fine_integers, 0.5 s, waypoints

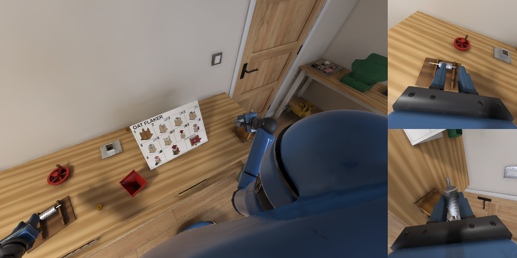R 466 -548 240, 74 -18 -64, 63 -11 77, 29. L 480 488 185, 80 18 -58, 22 -97 0, 30. Base. Camera 97 -38 864, 55 -30 -78, -48 -88 0
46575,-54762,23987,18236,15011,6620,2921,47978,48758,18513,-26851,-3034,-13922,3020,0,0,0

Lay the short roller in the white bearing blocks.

49925,-67498,20755,16837,16716,7691,2119,47980,48811,18490,-26853,-3039,-13924,3020,0,0,0
